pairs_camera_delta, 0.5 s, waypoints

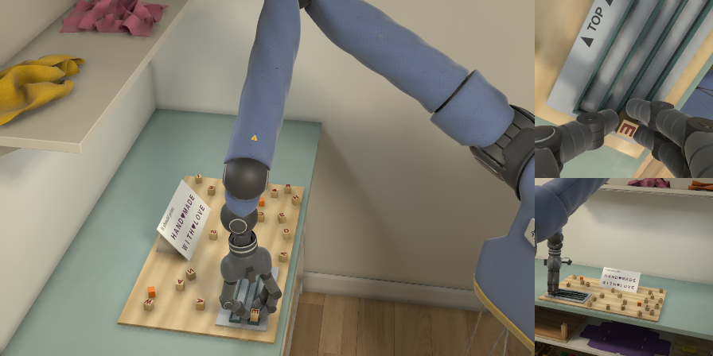R -34 296 1469, 9 83 55, 95 -24 20, 10, tips 0 -17 176, 15 11 176, -15 20 179. Base. Camera 1920, 1 -82 -57

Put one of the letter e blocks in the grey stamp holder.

position x=+0 y=-8 z=-6 grip=+5 thumb thumb_x=+0 thumb_y=-5 thumb_z=+0 index index_x=+0 index_y=+4 index_z=+1 middle middle_x=+0 middle_y=+0 middle_z=+0 | base forward=+0 left=+1 turn_left=+0.0
